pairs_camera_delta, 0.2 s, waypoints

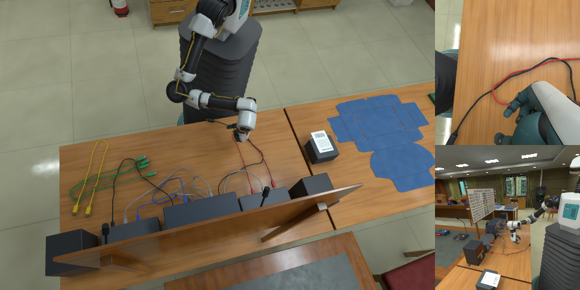R 70 -74 1319, -64 -5 77, 69 41 60, 15, tips 15 26 125, 15 68 126, 6 43 74, -10 40 66, -22 39 59. Base. Camera 1231, 8 -45 -89

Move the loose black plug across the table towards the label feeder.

position x=-7 y=-9 z=+6 rotation rx=+4.9 ry=-1.3 rz=-9.4 grip=-1 thumb thumb_x=+0 thumb_y=+0 thumb_z=+0 index index_x=+0 index_y=+0 index_z=+0 middle middle_x=+0 middle_y=+0 middle_z=-1 ring ring_x=+0 ring_y=+0 ring_z=+0 little little_x=+1 little_y=+0 little_z=-1 | base forward=+0 left=+0 turn_left=+0.0
